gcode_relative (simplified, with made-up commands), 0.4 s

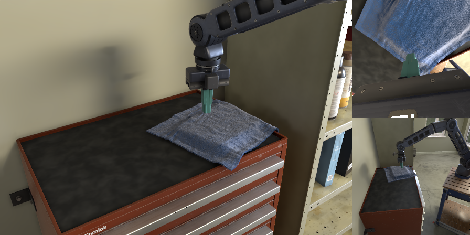R 732 485 1070, 1 0 -100, 30 -95 0, 0. Camera -139 513 1496, 88 6 -46, 6 -100 -2

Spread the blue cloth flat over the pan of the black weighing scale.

G91 G1 X-60.1 Y-3.6 Z-55.0
